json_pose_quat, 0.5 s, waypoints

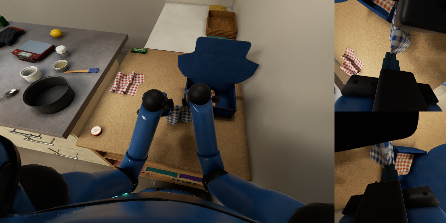R 539 -50 167, 47 4 -88, 84 29 46, 2. L 506 60 169, 50 -12 -86, -84 -29 -45, 2. Base. Head 7 56. Camera 101 9 742, 55 7 -83, 12 -99 0
{"right": {"position": [0.539, -0.050, 0.167], "rotation": [0.182, 0.573, 0.783, 0.159], "gripper": 0.002}, "left": {"position": [0.506, 0.060, 0.169], "rotation": [0.109, -0.766, 0.584, -0.246], "gripper": 0.002}, "base": [0.000, 0.000, 0.000], "head": [0.120, 0.979]}

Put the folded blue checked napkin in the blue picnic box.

{"right": {"position": [0.532, -0.181, 0.166], "rotation": [0.164, 0.702, 0.664, 0.201], "gripper": 0.000}, "left": {"position": [0.538, -0.067, 0.170], "rotation": [0.145, -0.648, 0.714, -0.222], "gripper": 0.005}}
